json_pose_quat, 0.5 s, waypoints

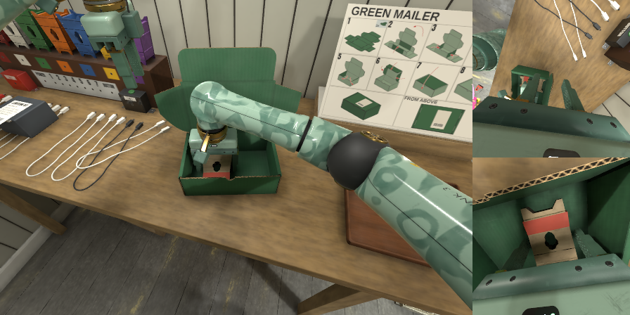R 521 54 19, 0 0 -100, -2 100 0, 89. L 582 217 251, 0 -1 -100, 100 3 0, 44. Base. Head 0 49. Camera 162 0 467, 66 0 -75, 0 -100 0
{"right": {"position": [0.521, 0.054, 0.019], "rotation": [0.000, -0.011, 1.000, 0.002], "gripper": 0.089}, "left": {"position": [0.582, 0.217, 0.251], "rotation": [0.001, 0.697, 0.717, -0.002], "gripper": 0.044}, "base": [0.000, 0.000, 0.000], "head": [-0.002, 0.851]}

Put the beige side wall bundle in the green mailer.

{"right": {"position": [0.519, 0.041, 0.095]}}
